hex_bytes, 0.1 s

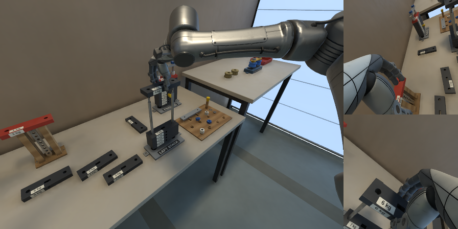R -42 244 528, 5 100 9, -64 -4 76, 42, tips 14 22 134, 25 80 135, 6 81 135, -11 47 60. L -500 200 304, 0 100 0, -23 0 -97, 62, tips 12 -12 134, 26 -90 136, 7 -90 135, -11 -44 71. Base. Head -11 36. Camera 571, 0 59 81, 100 0 0

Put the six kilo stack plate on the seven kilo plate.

8137FD8618037F97F7BC2800800800800800800800800800800800800800800800800800800674800800800800800800800800800800800800800800800800800
